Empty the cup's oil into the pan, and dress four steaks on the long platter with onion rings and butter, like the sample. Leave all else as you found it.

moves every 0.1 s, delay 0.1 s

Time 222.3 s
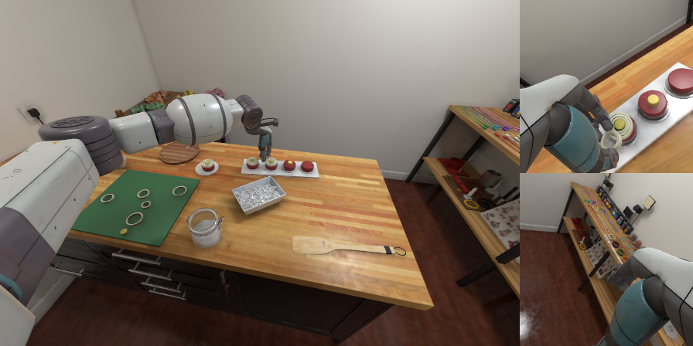C541 R659558286500600499584500554119t521486652i530630654m506630655e663551169 L508634428506598482474484405024t521464653i530416654m506424654e407565341 E512541

L555502513499501499500e556503512
L544507510
L530512507500500500500
L513514504
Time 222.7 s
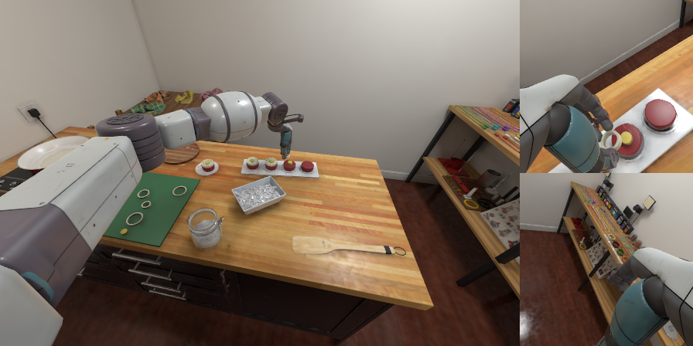C541 R659558286500600499584500554119t521486652i530630654m506630655e663551169 L529635433507598479472482406024t521464653i530416654m506424654e429566346 E512541

L503513501
hold
L499503500
hold
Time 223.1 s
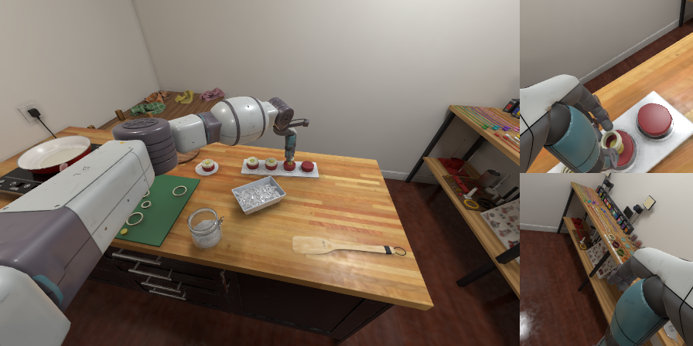C541 R659558286500600500584500554119t521486652i530630654m506630655e663551169 L533640434507598479472482406024t521464653i530416654m506424654e434569346 E512541

hold
hold
hold
hold
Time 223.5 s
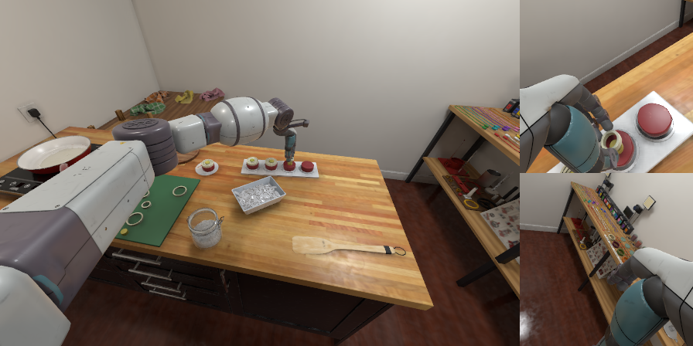C541 R659558286500600500584500554119t521486652i530630654m506630655e663551169 L533640434507598480472482406024t521464653i530416654m506424654e434569346 E512541

L498501498
L498503497
L499504498
L500503499
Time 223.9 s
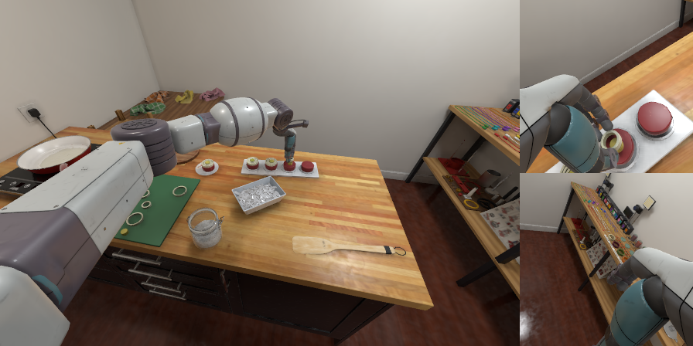C541 R659558286500600500584500554119t521486652i530630654m506630655e663551169 L532641433507598480472482405024t521464653i530416654m506424654e433569346 E512541

L501502498
L501502497501500500500
L501501496503500501500
L501501496506500502500
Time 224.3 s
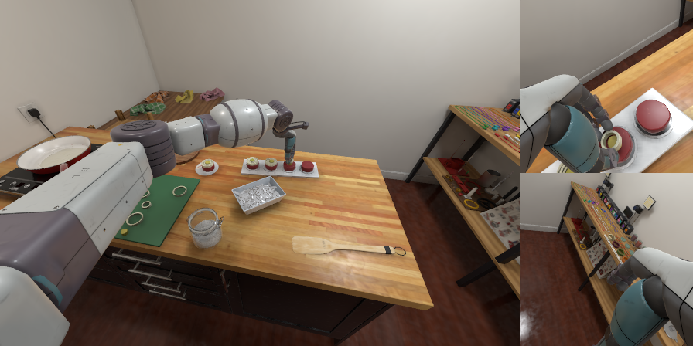C541 R659558286500600500584500554119t521486652i530630654m506630655e663551169 L532642433507598480472483405024t521464653i530416654m506424654e433570346 E512541

L501501497507500503500
L501503497507500503500
L501503497508500503500e494496500
L501504497510500503500
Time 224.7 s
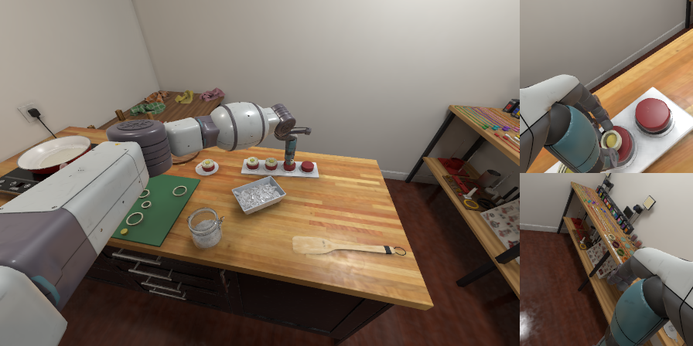C541 R659558286500600500584500554119t521486652i530630654m506630655e663551169 L533642432504599489473490404024t521464653i530416654m506424654e431569346 E512541

L501503498508500503500
L500503500505500502500
L500502502
L500503501
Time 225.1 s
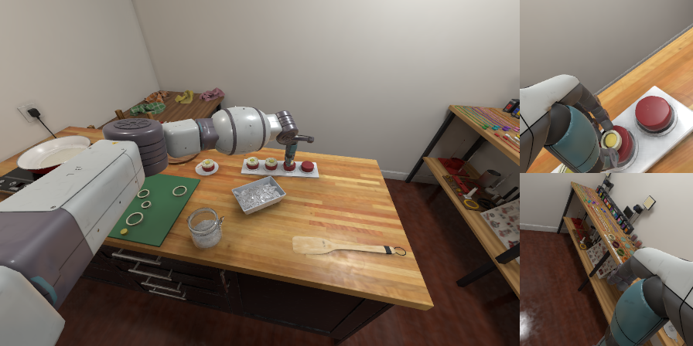C541 R659558286500600500584500554119t521486652i530630654m506630655e663551169 L533643431500600499473500404024t521464653i530416654m506424654e429569345 E512541

hold
hold
hold
L500501500t499498500
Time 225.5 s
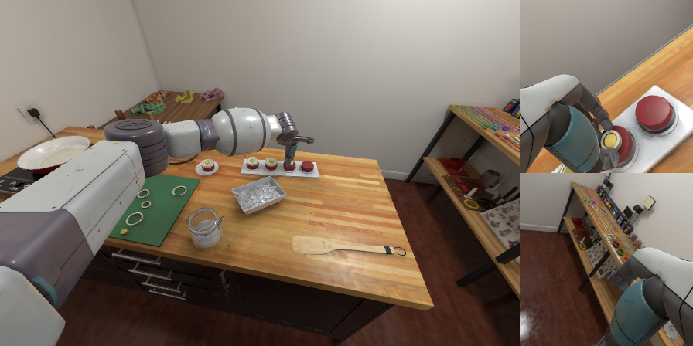C541 R659558286500600500584500554119t521486652i530630654m506630655e663551169 L533644432500600500473500404024t521464653i530416654m506424654e429569345 E512541

Lt500499500i500501500
Lt500501500i500499500m500499500
hold
Lt500501500i500498500m500498500
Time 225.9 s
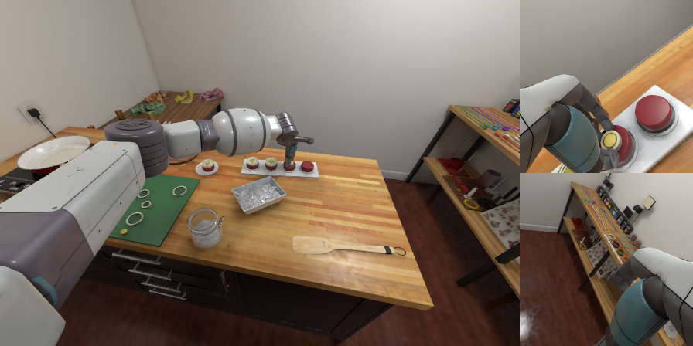C541 R659558286500600500584500554119t521486652i530630654m506630655e663551169 L533645432500600500473500404026t521465653i530416655m506423654e429569345 E512541

L499498500t500501500
L499489500t500503500i500497500m500497500
L496479499t500507500i500494500m500491500
L483474495500499500500t500509500i500492500m500487500
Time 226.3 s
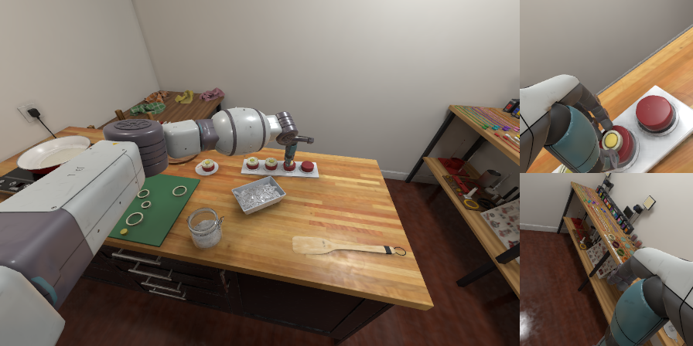C541 R659558286500600500584500554119t521486652i530630654m506630655e663551169 L533643432500600500473500404029t521467653i530414655m506422654e429569345 E512541

L466477491500498500500i500495500e464485495
L452486488500497500500i500499500m500494500e452488491
L446494486500497500500e449493487
L443502484499497500500e448498484
